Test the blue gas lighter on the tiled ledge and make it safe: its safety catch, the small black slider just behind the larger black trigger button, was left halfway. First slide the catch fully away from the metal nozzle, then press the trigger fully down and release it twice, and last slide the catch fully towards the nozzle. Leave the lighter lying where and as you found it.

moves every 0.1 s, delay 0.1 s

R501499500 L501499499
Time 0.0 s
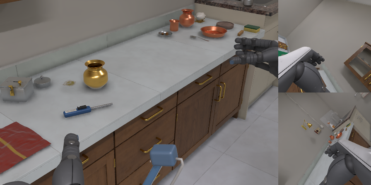C528 R582593506407509536536498593136t521485675i530648677m506649678r482650673l460647646e730621431 L454574349452507587588510547136t521515675i530352677m506351678r482350673l460353646e578615234

R501502499 L501502500
R501509499e499509500 L501509500e500510501
R501517499e499518500 L501517500e499519501
R501523500e499524500 L501523499e500524501
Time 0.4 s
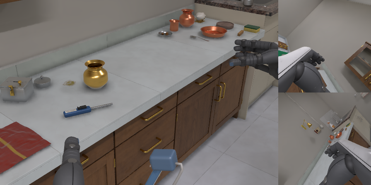C528 R582597506407510536536498593136t521485675i530648677m506649678r482650673l460647646e730625431 L454578349452507587588510547136t521515675i530352677m506351678r482350673l460353646e579619235

R501522500e499523499 L501522500e500523501
R501520500e499522501 L501519499e498522500
R501512500e499517503 L501512499e496516499
Re499508503
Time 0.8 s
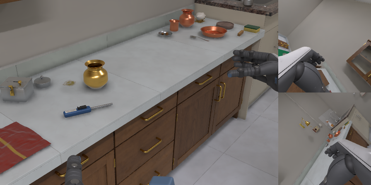C528 R582605506407509536536498593136t521485675i530648677m506649678r482650673l460647646e730633431 L454586349452507587588510547136t521515675i530352677m506351678r482350673l460353646e579628235

hold
hold
hold
L501499500
Rt505503501i500503499
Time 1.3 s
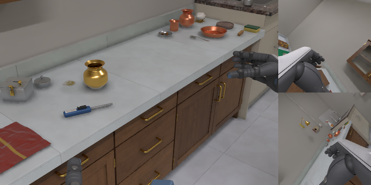C528 R582605506407509536536498593136t521485675i530648677m506649678r482650673l460647646e730634431 L454586349452507587588510547136t521515675i530352677m506351678r482350673l460353646e578628234

Rt543529503i502514494m500510499r500504499
Rt578571486i504534481m500526495r498517494l497505497
Rt574608457i506542472m500546484r496529488l491514490
Rt523619436i506538470m501552471r495539477l487522481
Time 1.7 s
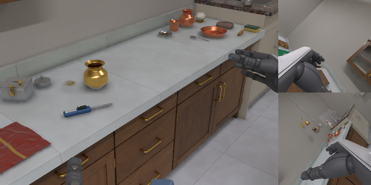C528 R582605506407509537536498593101t604557660i534678662m506680671r480669666l456652643e730634431 L454586349452507587588510547136t521515675i530352677m506351678r482350673l460353646e578628234

Rt476590446i504521481m501529482r495535474l487522479
Ri502510489m500514488r497522481l492514484
Rt486512494i500505495m500506495r499503497l497504496
Rt499491508i492482515m499479515r500487511l499502497
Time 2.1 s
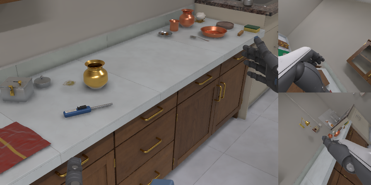C528 R582605506407509536536498593039t583645607i537697646m506714649r475702642l445671626e730634431 L454586349452507587588510547136t521515675i530352677m506351678r482350673l460353646e578628234

Rt494471517i487432535m499405527r503434530l502474517
Rt479453516i488389531m501360483r508377500l513417519
Rt461442502i497401510m503390441r509381445l522391478
Rt461450490i501445496m501453442r506435426l518423441
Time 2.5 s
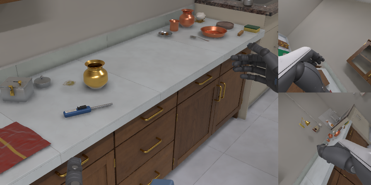C528 R582605506407510536536498593000t559596626i523588682m507571638r484571641l455580639e730633432 L454586349452507587588510547136t521515675i530352677m506351678r482350673l460353646e578628234

Rt472468492i501482496l514474450
Rt486486494i500495499m501499494
Rt495498496i501496499m501499497r500500496l501500493
Rt498499498m501499497l500501495 Lt505498501i500497499
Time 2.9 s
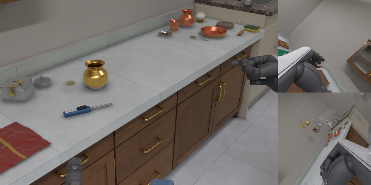C528 R582605506407510536536498593000t532564617i524570677m508562612r486557595l469554588e730634431 L454586349452507587588510547136t521515675i530352677m506351678r482350673l460353646e578628234

Rt498499498m500500493 Lt543471503i502486494m500489499r500497499
Lt578428486i504466481m500474495r498483494l497495497
Rt499500498 Lt574392458i506458472m500454484r496471488l491486490
Rt500500499 Lt523381436i506462470m501448472r495461477l487478481
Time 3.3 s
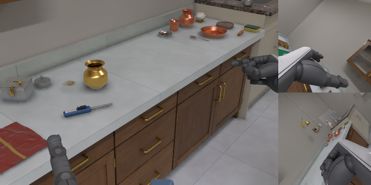C528 R582605506407509536536498593000t530563615i525568677m508562605r486557594l469555585e730634431 L454586349452507587588510547101t604443660i534322662m506320671r480331666l456348643e578628234

Lt476410446i504479481m501471482r495465474l487478479
Li502490489m500485487r497478481l492486484
Lt485488494i500495495m500494493r499496496l497497496
Lt498509508i492518515m499521515r500512511l499498497
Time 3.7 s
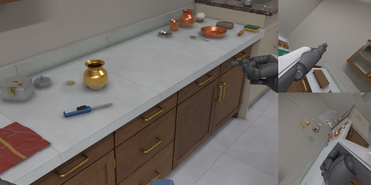C528 R582605506407509536536498593000t530563614i525568677m508562605r486557594l469555585e730634431 L454586349452507587588510547039t583355607i537303646m506285648r475298641l445330627e578628234

Lt494529518i487568535m499589529r503565530l502525516
Lt479547516i488611531m501637489r508623501l512580516
Lt461558502i497599510m503613438r509620446l522608476
Lt459551489i502557495r506566426l518577440
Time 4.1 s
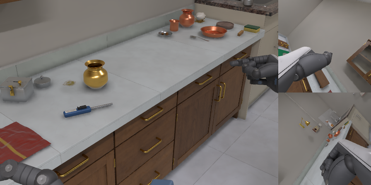C528 R582605506407510536536498593000t530563614i525568677m508562605r486557594l469555585e730634431 L455586349452507588588510547000t559404625i523411682m507428640r484428642l455420639e578628234

Lt473532490i501519496l514526450
Lt487514495i500506498m501502490
Lt497502498i500502499m500500495r500500496l501500493
R497500499 L500500503499501501500t498501498i500502499m500500496l500499495
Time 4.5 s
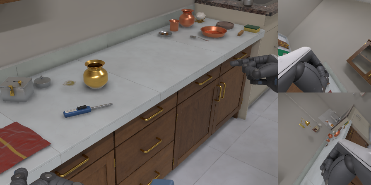C528 R582605506407509536536498593000t530563614i525568677m508562605r486557594l469555585e730634431 L454586349452507587588510547000t532437616i524432677m509438607r486443595l468446588e578628234

R491501499501499498500 L499502510498502503500
R481502499502497496500 L497505520496504506500i500498501
R470502500504496495500e479500518 L494508531493506509500t499499499i500498501e478505510
R461504499504495493500 L493511540491508512500e470504511
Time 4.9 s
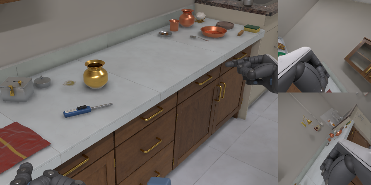C528 R574607506407513534533493594000t530563614i525568677m508562605r486557594l469555585e724634435 L453589357456509589589520541000t530438614i525433677m508438606r486443594l468445585e573630237

R457504499505495492500 L492512545489509513500e466503513
R456504499505494492500 L492513546489510513500e463502514
R456504499505494492500 L492512547489510513500e460500514
R455504499505494491500 L493513547489509514500e459498514
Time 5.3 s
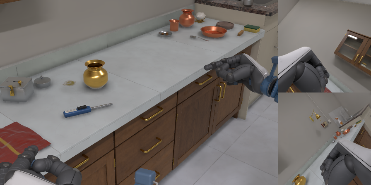C528 R556609505406521528525483595000t530563614i525568677m508562605r486557594l469555585e710634444 L450595377466516593588541525000t530437614i525432677m508438606r486443594l468445585e559631243

R455504499505494491500 L493511547489509514500e457496516
R455505499505494491500 L493512547488510513500e456494517
R456505499504494491500 L492512547488510513500e454492518
R456504499504494491500 L492511547489510514500e453489519
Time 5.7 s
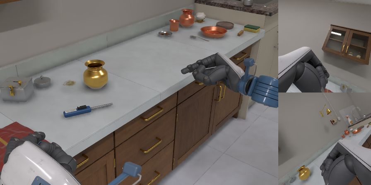C528 R536612504407531522515474596000t530563614i525568677m508562605r486557594l469555585e695632452 L446601397475525593580560505000t530437614i525432677m508438606r486443594l468445585e542630251

R455504499505494491500 L492510547489510514500e452487521
R455505498505494492500 L493511547489509513500e452485522
R455504498505494492500 L493511547488509513500e452483524
R456504499505494491500 L493511547488509514500e453481527
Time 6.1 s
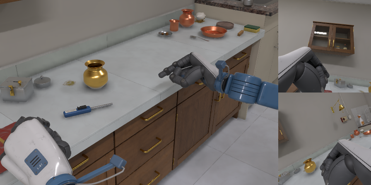C528 R517615504410540517503466594000t530563614i525568677m508562605r486557594l469555585e680628459 L443607417482535592566573485000t530437614i525432677m508438606r486443594l468445585e524625261

R455504499505494491500 L492509547488510514500e453478529
R455505499504494491500 L493510548489510513500e454476532
R455505499504494492500 L492509548489509513500
R456504499505494492500 L493510547488509514500
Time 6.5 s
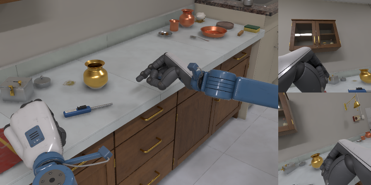C528 R498618503414550513491461591000t530563614i525568677m508562605r486557594l469555585e663622464 L440613438487546588548580465000t530437614i525432677m508438606r486443594l468445585e506617274

R456505498505494492500e458479508 L493509546489509514500
R456504498505495492500e457477507 L493509546489509513500
R456504499505495492500e456476505 L494509547489509513500
R456505499505495491500e454475502 L493509548488508514500
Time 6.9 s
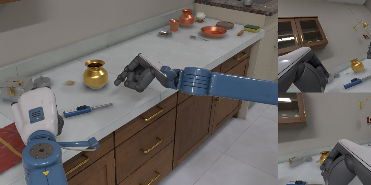C528 R479622502419558510479456587000t530563614i525568677m508562605r486557594l469555585e646613466 L437619457488557581526581447000t530437614i525432677m508438606r486443594l468445585e493608291

R455505499505494491500e453473500 L494510549488509514500
R455506498505494491500e451472497 L493509549489509514500
R455506498505495492500e450470493 L494509549489509513500
R457506498505495492500 L495508548489508513500
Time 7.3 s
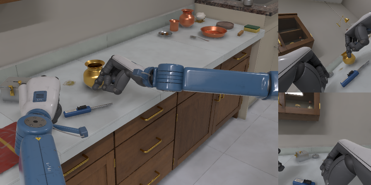C528 R460626502426567508466453582000t530563614i525568677m508562605r486557594l469555585e627602466 L434625478487567573503574433000t530437614i525432677m508438606r486443594l468445585e485599313

R460505498504496493500 L496506544489508513500
R467505499504496494500 L497506537491506511500
R477503498503497496500e467478487 L498503527494504508500
R488501499502499497500e478482493 L500501516496503505500
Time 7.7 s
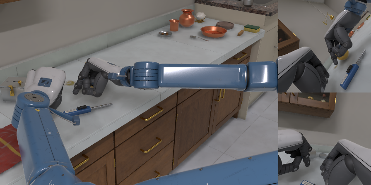C528 R445629501432573507457452577000t530563614i525568677m508562605r486557594l469555585e612591461 L431629493484573566486565425000t530437614i525432677m508438606r486443594l468445585e484591333

R496499499e487489495 L501498507
hold
R502499500
hold
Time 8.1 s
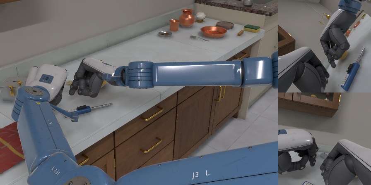C528 R444629501433574508456452576000t530563614i525568677m508562605r486557594l469555585e610589461 L431629495483574565484563424000t530437614i525432677m508438606r486443594l468445585e484590336

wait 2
R502497499 L502497500
L503496499
R503497499
hold
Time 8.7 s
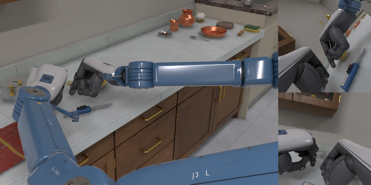C528 R444629501433574508456453576000t530563614i525568677m508562605r486557594l469555585e610589461 L432629495483574565484563424000t530437614i525432677m508438606r486443594l468445585e484590335

L501498500
R501499500
R503499496 L505499496
R507499491 L509501490
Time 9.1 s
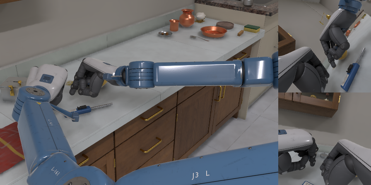C528 R444629501433574508456453576000t530563614i525568677m508562605r486557594l469555585e610589461 L432629495483574565484563424000t530437614i525432677m508438606r486443594l468445585e484590335

R511500487 L513503484
R512501484 L514504481e501510480
R511503483 L515509482e503512483
R510505484 L512513484e505513488
